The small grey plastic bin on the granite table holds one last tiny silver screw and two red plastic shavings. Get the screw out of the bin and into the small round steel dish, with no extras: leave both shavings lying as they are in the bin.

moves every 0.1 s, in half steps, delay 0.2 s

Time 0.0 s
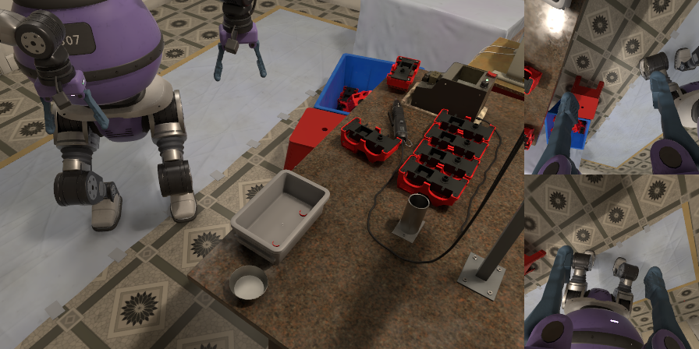C544 R398639432500600500401500487100e320566438 L487636480500600500401500487100e519559550

hold
R500504500 L500504500
R500516500e500514500 L500516500e500514500
R500530500e500530500 L500530500e500532500
R500542500e500542500 L500542500e500542500
R500550500e500546500 L500550500e501544499
R500548500e500544500 L500546500e501542499
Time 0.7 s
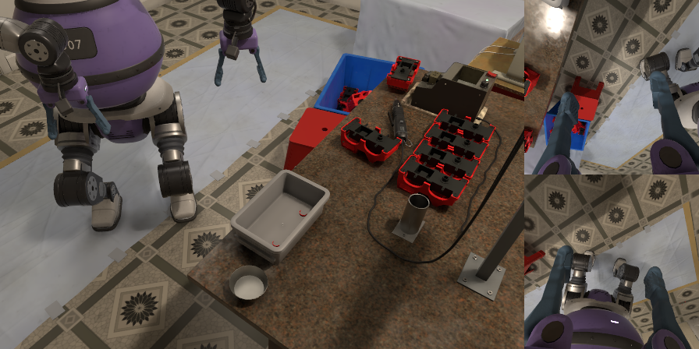C544 R398644432500600500401500487100e320569438 L487641480500600500401500487100e519562550

R500540500e500538500 L500540500e500538500
R500540500e500540500 L500540500e500540500
R500540500e500542500 L500542500e500542500
R500540500e500542500 L500542500e500542500
R500538500e500540500 L500538500e500540500
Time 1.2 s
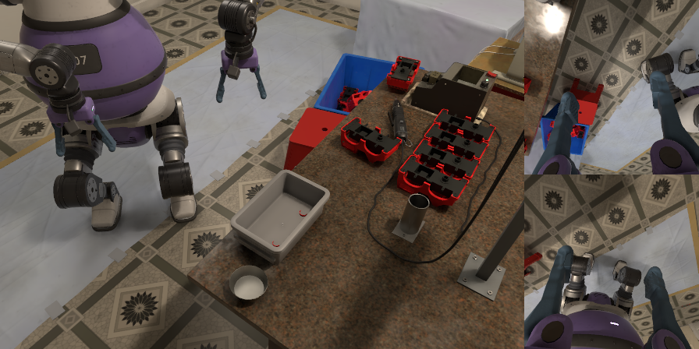C544 R398657432500600500401500487100e321581438 L487654480500600500401500487100e519574549

R500538500e500538500 L500536500e500538500
R500536500e500536500 L500536500e500536500
R500536500e500536500 L500536500e500536500
R500530500e500532500 L500528500e499534501
R500516500e499522501 L500516500e497524503
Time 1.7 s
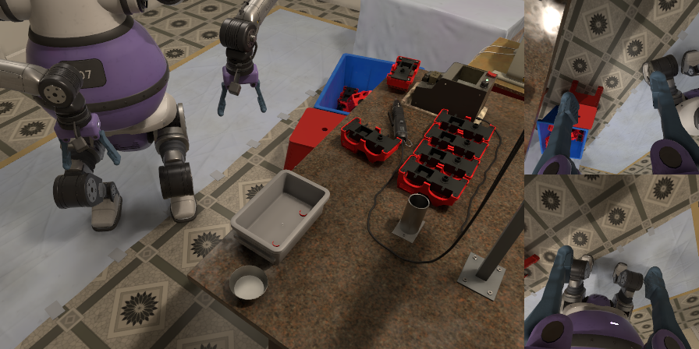C544 R398667432500600500401500487100e321592438 L487664480500600500401500487100e519585549

hold
hold
hold
hold
L501502496500500500460
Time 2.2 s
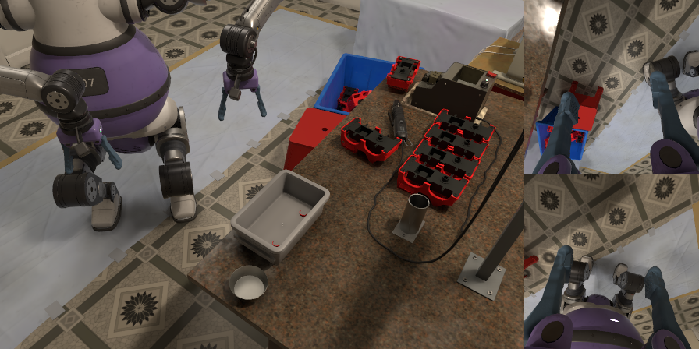C544 R398670432500600500401500487100e320597438 L487667480500600500401500487100e519590550

L508504480500496500460
L515506460500492500460
L525508437500488500460
L532510418500484500460
L534512409500478500460e495634431
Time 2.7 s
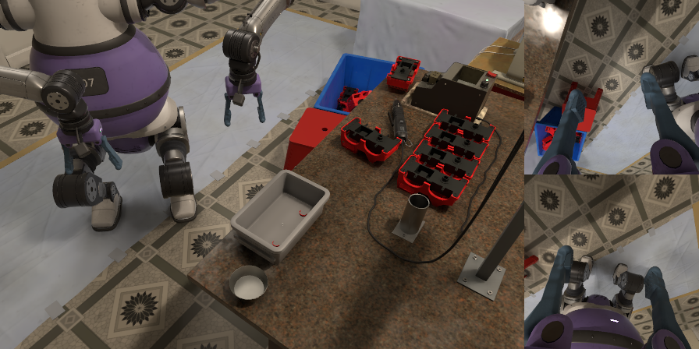C544 R398670432500600500401500487100e320597438 L489668473500600500401500483065e520596547

L535512408499474499460e484612423
L534512406500474497482e476588416
L534512406500474497500
L535512408499474499500
L535512408499474499500
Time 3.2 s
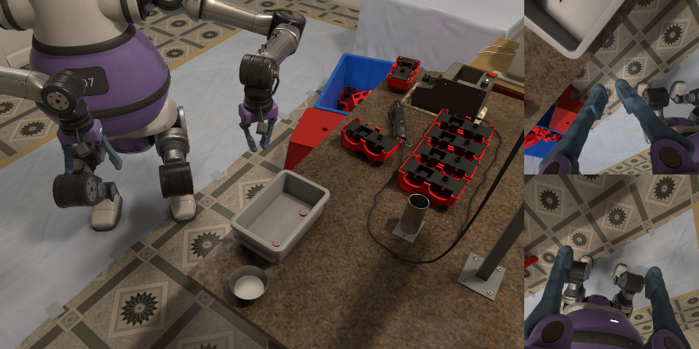C544 R398670432500600500401500487100e320597438 L499671449499600501408499462013e518627528

L537512406500474497500
L535514408498478496500
L534518412497484497500
L532522421497490497500
L524526441497494497500
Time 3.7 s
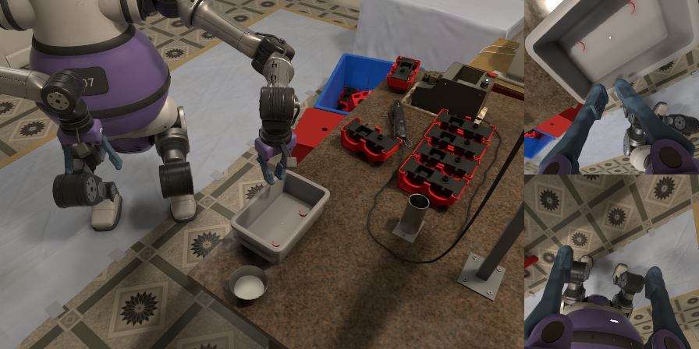C544 R398670432500600500401500487100e320597438 L508675424499600501418500442013e508636504

L515524462
L509516484
hold
L503500500
hold
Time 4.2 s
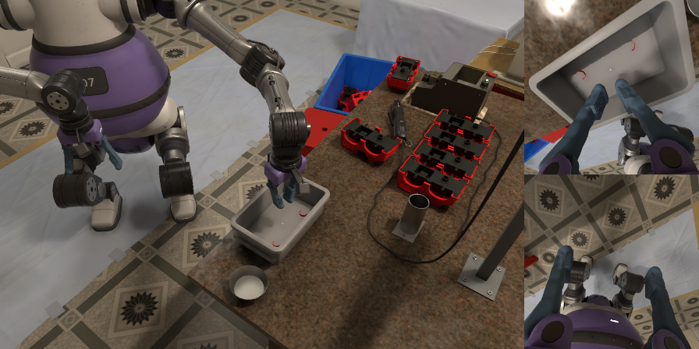C544 R398670432500600500401500487100e320597438 L512681413499600500421500439013e501636491

L501504499
L501522501
L501544501
L501560501
L500566500
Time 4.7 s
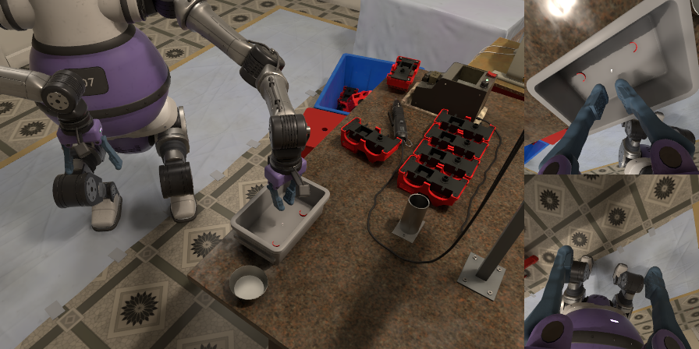C544 R398670432500600500401500487100e320597438 L513684413500600500421500439013e501636491

L499560501
L499550501
L501536501
L500526500
L500514500
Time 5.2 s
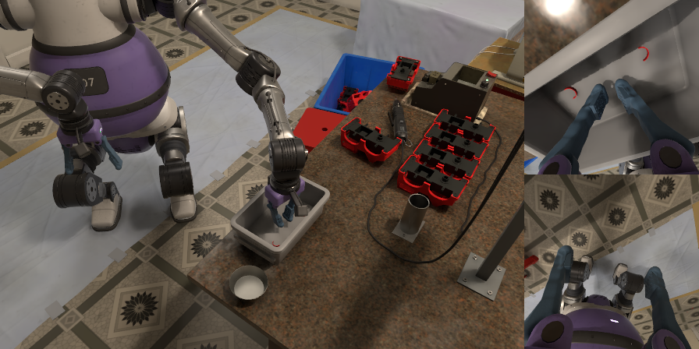C544 R398670432500600500401500487100e320597438 L513699413500600500421500439013e498642492

hold
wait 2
L499502499
L499504499
L499504499
L500504500
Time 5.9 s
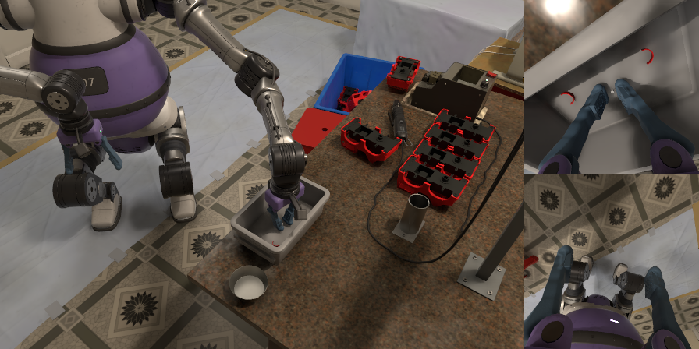C544 R398670432500600500401500487100e320597438 L513702413500600500421500439013e497643491

hold
hold
hold
L500500500500500500487
hold
hold
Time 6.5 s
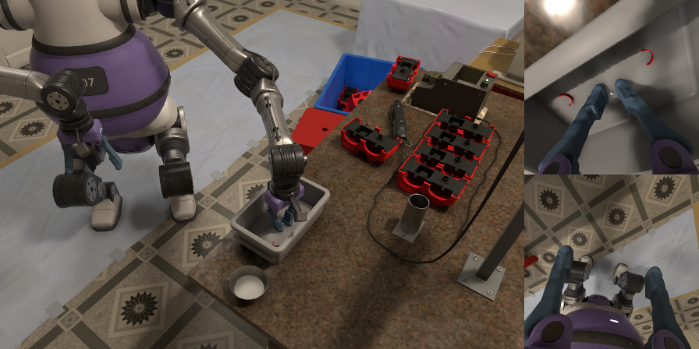C544 R398670432500600500401500487100e320597438 L513703413500600500421500439013e497643491

hold
hold
hold
L500500500500500500510
L500500500500500500508
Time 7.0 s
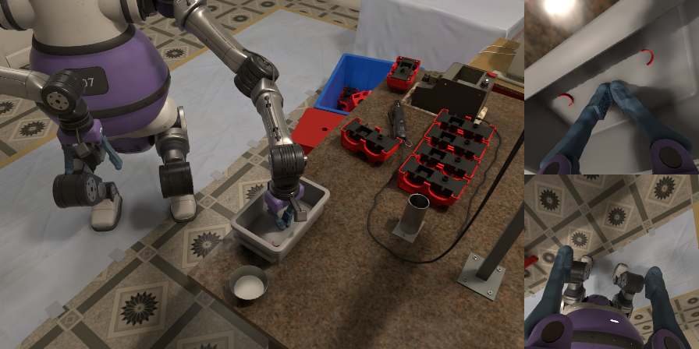C544 R398670432500600500401500487100e320597438 L513703413500600500421500439000e497643491

hold
hold
hold
L500496500
L500492500
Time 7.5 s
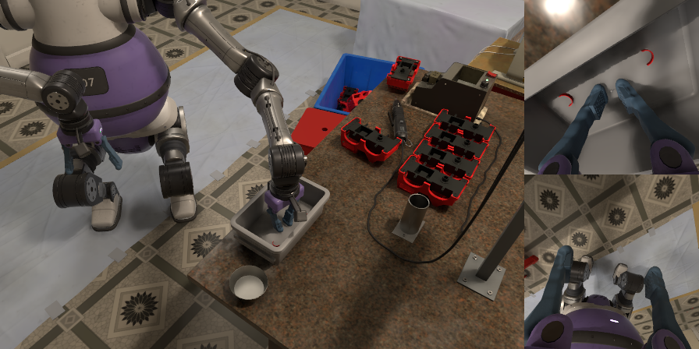C544 R398670432500600500401500487100e320597438 L513703413500600500421500439014e497643491

L500486500
L500488500
L500494500
hold
hold
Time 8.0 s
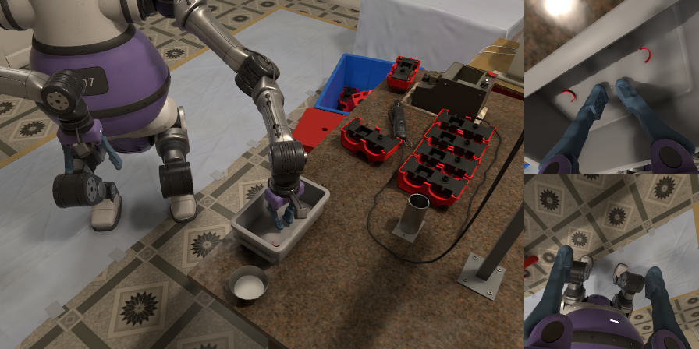C544 R398670432500600500401500487100e320597438 L513700413500600500421500439014e497643492

L500500500500474500500
L500500500500446500500
L500500500500422500500e497502497
L500500500500406500500
L500500500500398500500
L499502501500398500500
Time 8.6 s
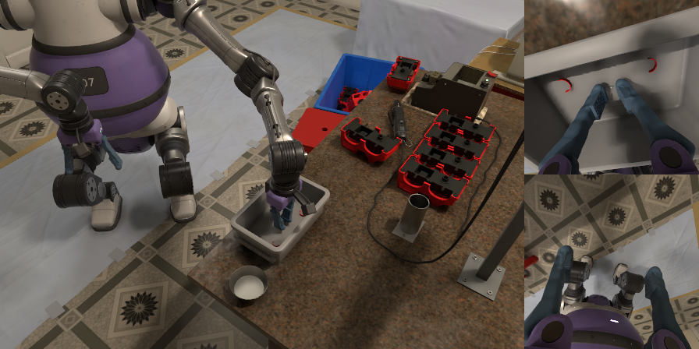C544 R398670432500600500401500487100e320597438 L513700413500600500448500415014e497643491

L500500500500396500500
L500500500500398500500
L500500500500416500500e497504497
L500500500500436500500
L500500500500464500500
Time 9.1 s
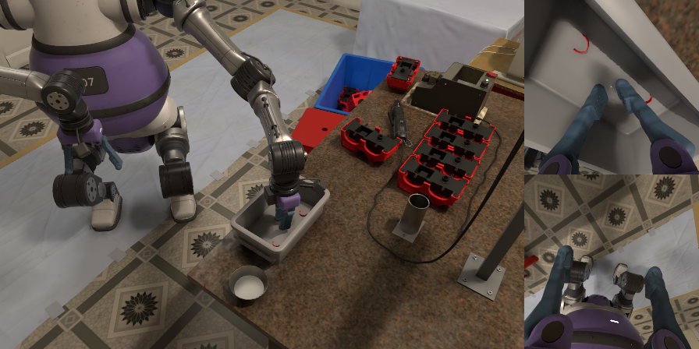C544 R398670432500600500401500487100e320597438 L513700413500600500541500409014e494646491

hold
hold
L501500499500500500500
hold
hold
